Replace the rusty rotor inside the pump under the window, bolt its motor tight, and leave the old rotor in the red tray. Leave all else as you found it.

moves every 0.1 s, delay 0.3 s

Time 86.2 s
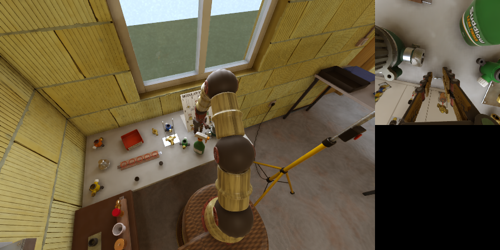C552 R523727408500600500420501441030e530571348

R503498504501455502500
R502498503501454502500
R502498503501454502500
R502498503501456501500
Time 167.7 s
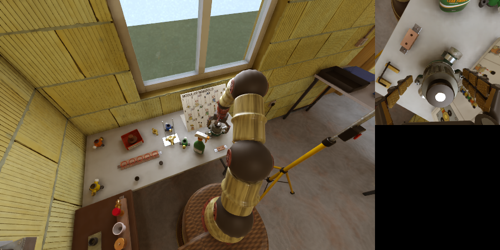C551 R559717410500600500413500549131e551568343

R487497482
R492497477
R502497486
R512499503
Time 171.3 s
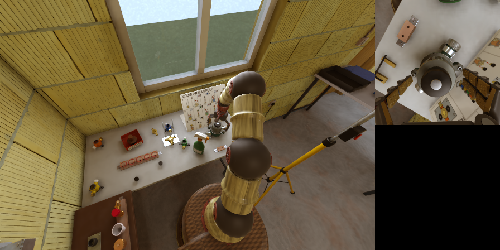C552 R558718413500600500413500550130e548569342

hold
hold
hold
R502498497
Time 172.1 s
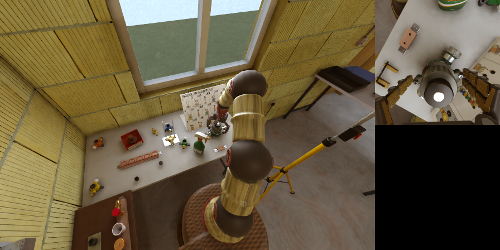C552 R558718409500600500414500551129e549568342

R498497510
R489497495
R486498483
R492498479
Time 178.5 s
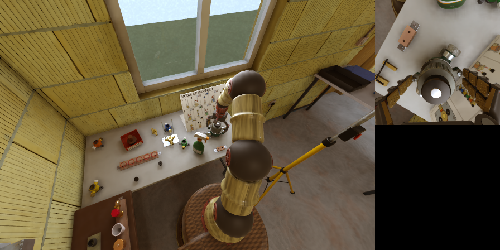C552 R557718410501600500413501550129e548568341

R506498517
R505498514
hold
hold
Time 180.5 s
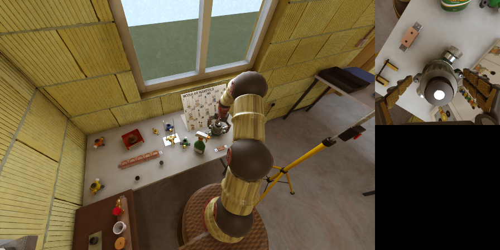C551 R561717414500600500412500548129e552570345

R501498483
R511498500
R514499515
R507499520
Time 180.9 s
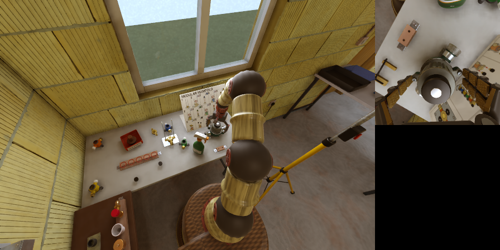C552 R556718410500600500413500550129e548568341

R500499519
R492500500
R487499483
R492498478
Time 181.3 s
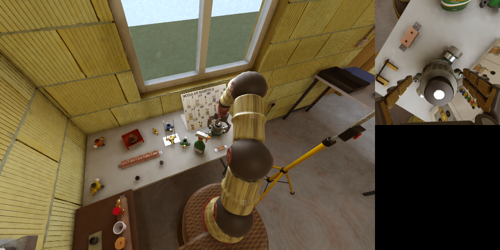C551 R561717414500600500412500548129e552570345

R501498482
R511498500
R514499515
R507498520
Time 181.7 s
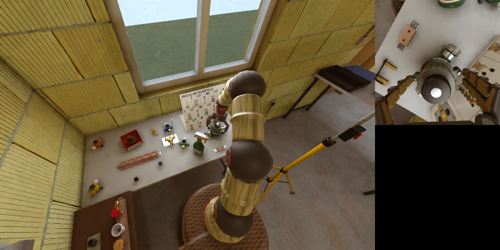C552 R557718409500600500413501550129e549568341

R500498520
R493499503
R488500483
R493499478
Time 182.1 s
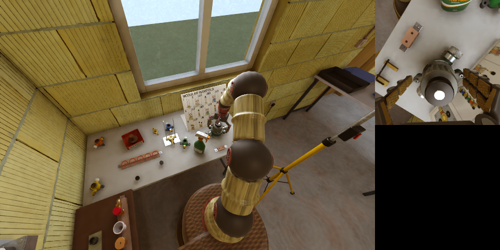C551 R561717415500600500413500549129e551570345

R501499482
R511498501
R514499515
R507499520
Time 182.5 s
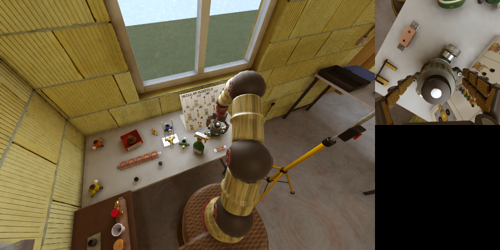C552 R557718410500600500413501550129e548568341

R500498520
R492500501
R487499483
R493498477
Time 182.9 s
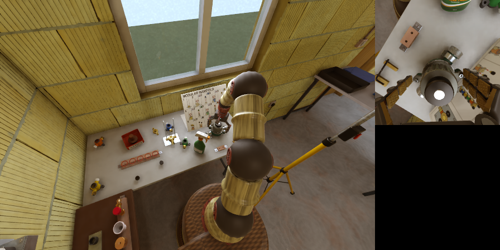C551 R561717415500600500413500549129e551571345

R501498482
R511498500
R513499515
R507498520
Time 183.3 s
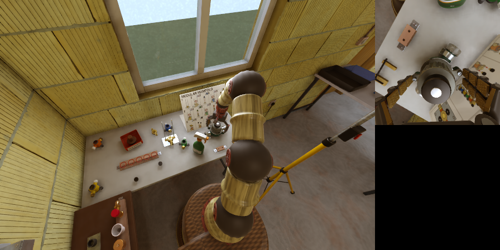C552 R557718410500600500413500549129e548568341

R500498520
R492500502
R487499483
R493498478
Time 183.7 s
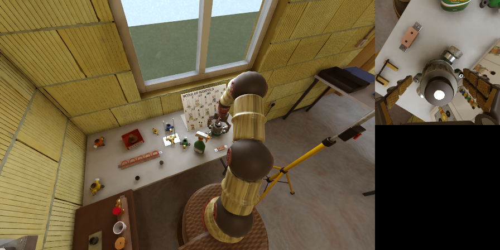C551 R561717414500600500412500548129e552570345

R502498484
R511498501
R513499515
R507498520
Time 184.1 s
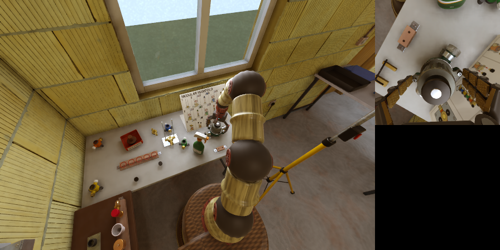C552 R557718410500600500413501550129e548568341

R500498519
R491500500
R487498483
R493497478
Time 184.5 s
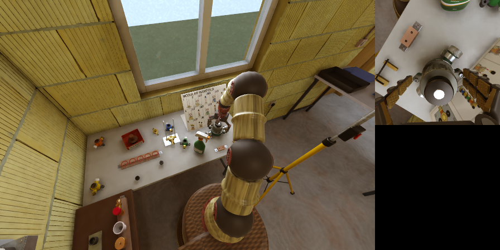C551 R561717414500600500412500548128e552570345

R501498482
R511498501
R513499515
R507499521
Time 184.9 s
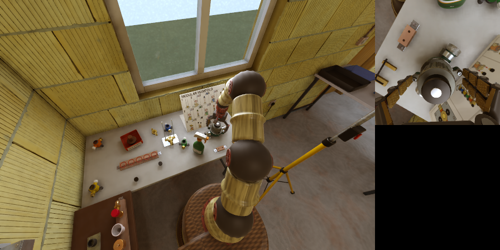C552 R556718410500600500413500550129e548568341

R500499519
R492500501
R487498483
R492497478
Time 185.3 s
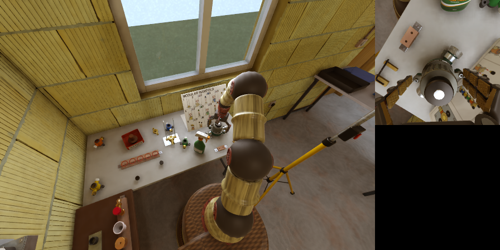C551 R561717414500600500412500548129e552570345

R499499477
R509498497
R513499515
R507499520
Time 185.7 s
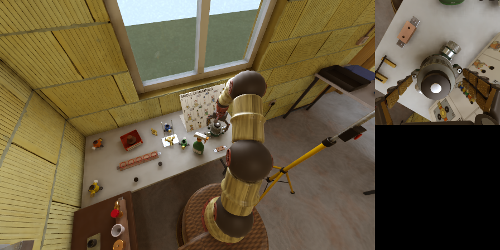C552 R556718410500600500413500549129e547568340

R500499519
R491500499
R487498484
R490497481
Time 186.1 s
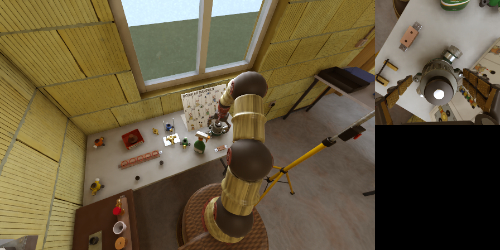C551 R561717415500600500413500549129e551571345

R496498486
R500498493
hold
hold
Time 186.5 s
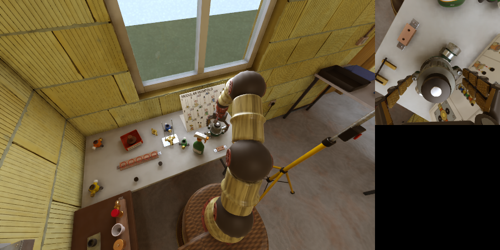C552 R556718410500600500413500549129e547569341

hold
R500490498500500500490
R499480498500500500460
R499467499501500500460
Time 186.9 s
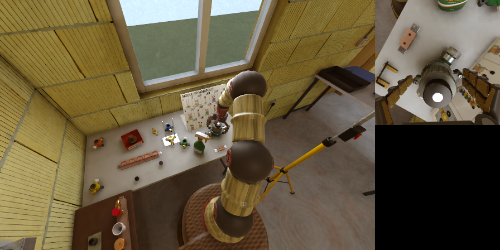C552 R558718410500600500414500551129e549568341

R499459498500500500460
R500454498500499500460
R502456497500496500460
R510468494499484501460
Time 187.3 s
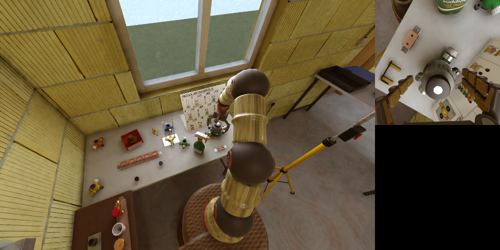C552 R558709409500600500414500551121e548562336

R517481490499472502460
R522493487499465502460
R523498486499463502460
R523499486500462502460
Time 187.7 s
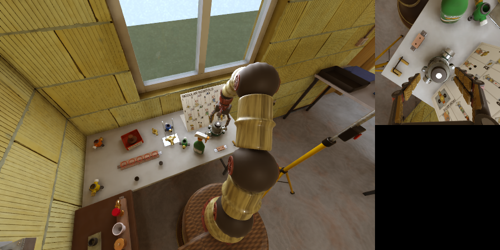C552 R560694409499600500407499537086e550555330

R523499486501462502461
R523499486501462502500
R523500486501463502500
R523500487501463502500
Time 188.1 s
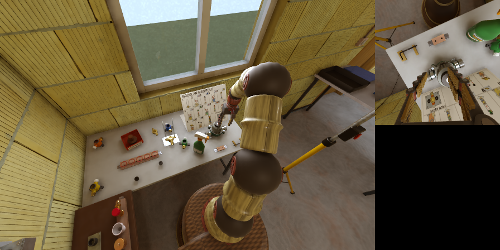C552 R568694404496600499400496493054e554554328

R522500486501462502500
R522500486502462503500
R522500486502462503500
R523499486503462503500
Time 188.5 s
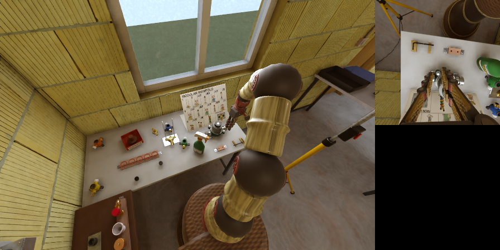C552 R579694398493600497422492438024e560554325

R523500486503462503500
R523501485503462503500
R522503486503463503500
R522509487504463503500
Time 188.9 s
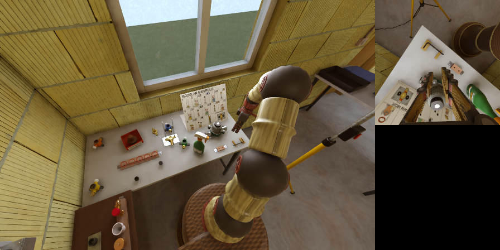C552 R587695394489599496458492409024e564555324

R521516487504465503500
R515527490503474503500
R509535494502484501500
R503533496501493500500
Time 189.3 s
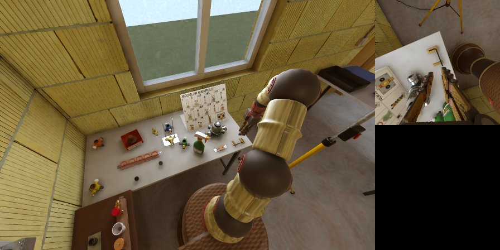C552 R596697389486599495510496401024e570557323

R501523498
R500509499
R499502498
hold
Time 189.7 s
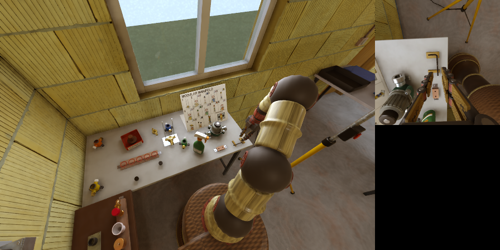C552 R600710386485599494536500407024e575564328

Re504499508
hold
hold
hold
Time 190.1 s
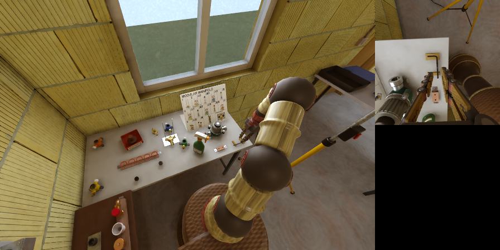C552 R600713386485599494536500407024e576566329

R500504499500500500492
R500512499
R500521499
R500525499
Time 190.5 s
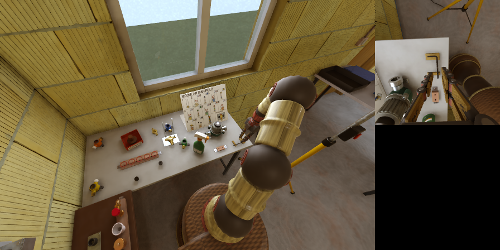C552 R600713386485599494536500407024e576565329

R499524498
R500519499
R500514499
R500510498
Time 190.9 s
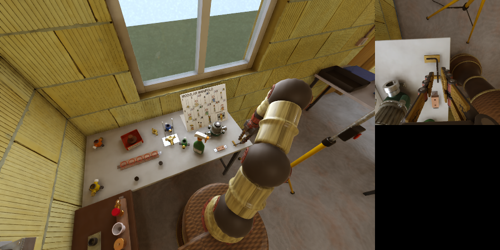C552 R600721386485599494536499407017e579570333

R499505498
R499501499
hold
hold
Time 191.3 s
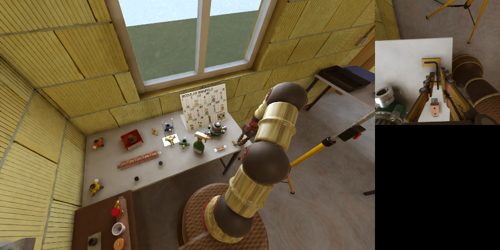C552 R601728386485599494536500407016e580575335

R500498499501500500484
hold
hold
hold
